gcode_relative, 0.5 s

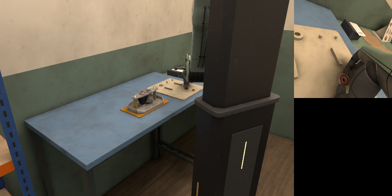R 624 -303 -3, 0 0 -100, 88 -48 0, 15, tips 23 32 128, 23 78 129, 8 53 85, -13 49 75. Base. Camera -642 552 593, 83 -37 -40, -42 -91 -2

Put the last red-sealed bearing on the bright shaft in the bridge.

G91 G1 X-11.8 Y35.8 Z60.7 A-0.1 B-0.1 C7.3 S0.0
M100 (thumb) 0.3 1.4 0.2
M100 (index) 0.8 -1.3 0.3
M100 (middle) 0.0 -0.1 -5.2
M100 (ring) 0.0 1.0 -3.8
